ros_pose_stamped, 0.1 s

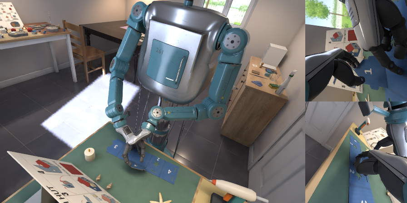R 362 35 -2, 9 18 -98, 14 97 19, 0, tips 33 78 94, 29 110 121, 5 40 64. L 432 124 77, 41 50 -76, -86 49 -14, 40, tips 15 -19 124, 24 -74 125, 6 -75 125. Base. Camera 749 344 687, -69 -41 -59, -59 79 14
right_pose: {position: {x: 0.3624, y: 0.0349, z: -0.0023}, orientation: {x: 0.076, y: 0.992, z: 0.092, w: 0.039}}
right_gripper: {position: 0.0000}
right_thumb: {thumb_x: 0.0327, thumb_y: 0.0779, thumb_z: 0.0942}
right_index: {index_x: 0.0289, index_y: 0.1100, index_z: 0.1212}
right_middle: {middle_x: 0.0054, middle_y: 0.0401, middle_z: 0.0636}
left_pose: {position: {x: 0.4319, y: 0.1238, z: 0.0774}, orientation: {x: -0.492, y: 0.798, z: 0.112, w: 0.329}}
left_gripper: {position: 0.0400}
left_thumb: {thumb_x: 0.0148, thumb_y: -0.0193, thumb_z: 0.1243}
left_index: {index_x: 0.0235, index_y: -0.0741, index_z: 0.1255}
left_middle: {middle_x: 0.0063, middle_y: -0.0746, middle_z: 0.1253}
base: {forward: 0.0000, left: 0.0000, turn_left: 0.000}

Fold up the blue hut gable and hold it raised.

right_pose: {position: {x: 0.3629, y: 0.0282, z: -0.0136}, orientation: {x: 0.078, y: 0.994, z: 0.067, w: 0.041}}
right_thumb: {thumb_x: 0.0327, thumb_y: 0.0778, thumb_z: 0.0946}
right_index: {index_x: 0.0249, index_y: 0.0901, index_z: 0.1262}
right_middle: {middle_x: 0.0053, middle_y: 0.0401, middle_z: 0.0635}
left_pose: {position: {x: 0.4355, y: 0.1182, z: 0.0804}, orientation: {x: -0.493, y: 0.797, z: 0.116, w: 0.329}}
left_gripper: {position: 0.0339}
left_thumb: {thumb_x: 0.0148, thumb_y: -0.0208, thumb_z: 0.1243}
left_index: {index_x: 0.0234, index_y: -0.0652, index_z: 0.1239}
left_middle: {middle_x: 0.0063, middle_y: -0.0731, middle_z: 0.1253}
